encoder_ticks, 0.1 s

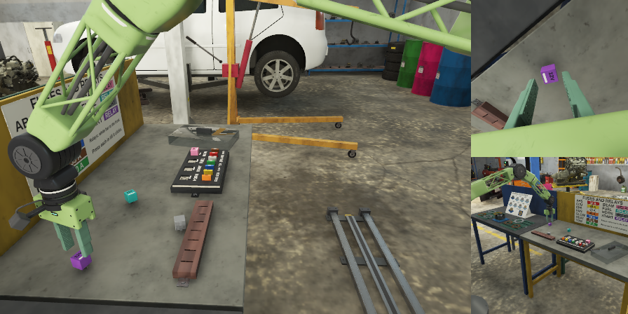R joints -16 69 68 0 43 -78, 1030 280 53, 0 0 -100, 100 8 0, 46. Torso joints 816. Base. Camera 484 572 510, 42 -81 -42, -89 -45 -2
1865,2835,2818,2048,2541,1158,46,816,0,0,2048

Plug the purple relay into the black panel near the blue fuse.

1865,2846,2811,2048,2537,1159,46,816,0,0,2048
